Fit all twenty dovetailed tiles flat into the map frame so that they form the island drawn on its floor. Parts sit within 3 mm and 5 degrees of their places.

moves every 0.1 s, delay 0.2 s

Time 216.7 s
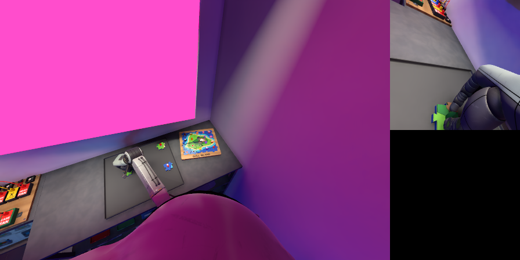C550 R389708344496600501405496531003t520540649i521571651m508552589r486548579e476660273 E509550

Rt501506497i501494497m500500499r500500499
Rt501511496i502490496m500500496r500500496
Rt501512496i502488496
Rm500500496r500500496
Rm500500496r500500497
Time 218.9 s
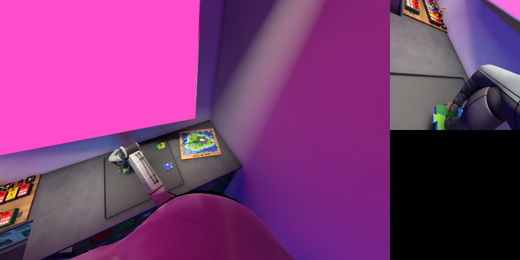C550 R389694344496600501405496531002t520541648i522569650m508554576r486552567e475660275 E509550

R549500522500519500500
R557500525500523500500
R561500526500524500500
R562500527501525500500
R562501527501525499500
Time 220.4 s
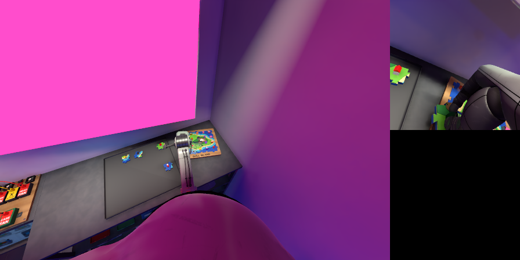C550 R481694383499600505500495600002t520541648i522569650m508554576r486552567e497665268 E509550

R546501521500519498500
R531507515501513498500
R516514508501507499500
R506517503
R501515501t503511497
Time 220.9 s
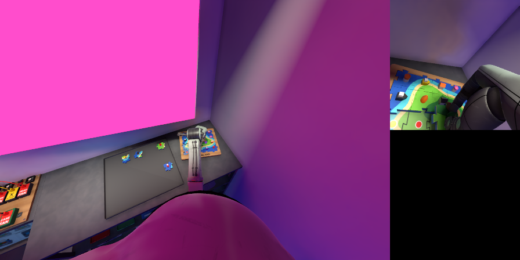C550 R508696394502600505537495593002t520541648i522569650m508554576r486552567e501662278 E509550

R500509500
hold
hold
hold
R499500500500498499500
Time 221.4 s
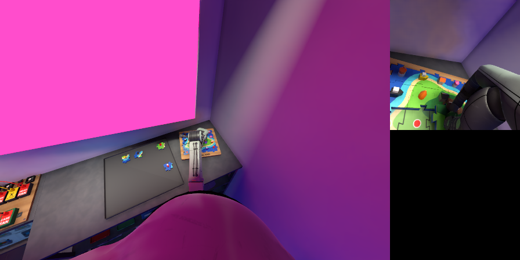C550 R509701395502600506538494592002t521541648i522569650m508554576r486552567e501662278 E509550

R499500500500496499500
R500502500
R500503500
R500505500
R500507500
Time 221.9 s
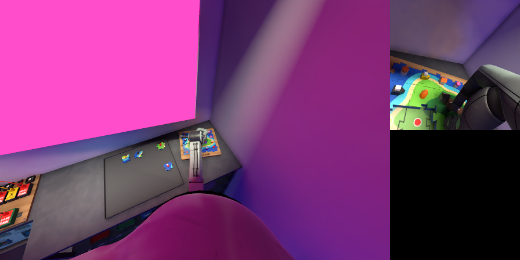C550 R509702395503600506535494594002t521541648i522569650m508554576r486552567e501662277 E509550

R500507500
R500506500
hold
hold
hold
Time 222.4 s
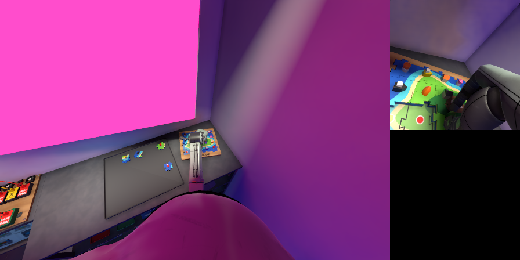C550 R509705395503600506535494594002t521541648i522569650m508554576r486552567e501662277 E509550

R500502500t501506499i501494499
R500504500t499500500i500499500
R500503500t500499500i500501500
R500501500
Rt501499500i500501500
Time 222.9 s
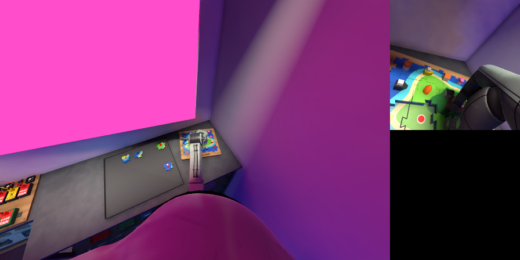C550 R509706395503600506535494594004t521539649i522571651m508554576r486552567e501662277 E509550

Ri500501500
Rt500495500i499506500m500500501r500500501
R500499500t499492500i498512499m500501504r500498505
R500494500t499491500i498515499m500498508r500499506
R499488500t499495500i498509499m500498509r500499506
R497482500499499500500i499502500m500499507r500499506
R493480500499498499500i500498501m500499504r500498505
